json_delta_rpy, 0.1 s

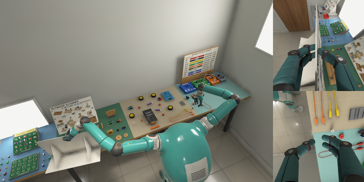R 392 -405 952, 1 1 -100, 100 -4 1, 18, tips 0 -18 145, 12 17 146, -12 18 147. L 287 850 1216, 15 77 -62, 98 -18 2, 0, tips 0 5 145, 12 -10 145, -12 -7 145. Base. Camera -643 507 2305, 73 -19 -66, -33 -94 -8

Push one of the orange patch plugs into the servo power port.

{"base": {"forward": -1.0, "left": 8.2, "turn_left": 0.0}}
